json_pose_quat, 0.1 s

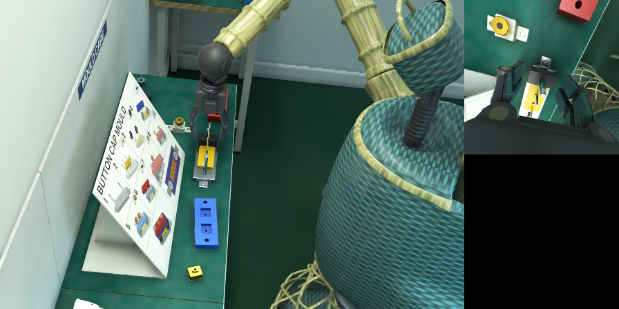R 568 -61 65, 0 -1 -100, -92 -39 1, 68. Camera 86 1070 1099, 25 -70 -67, -90 -42 10
{"arm": {"position": [0.568, -0.061, 0.065], "rotation": [0.004, 0.833, -0.554, 0.001], "gripper": 0.068}}

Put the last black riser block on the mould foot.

{"arm": {"position": [0.606, -0.087, 0.080], "rotation": [0.004, 0.815, -0.579, 0.000]}}
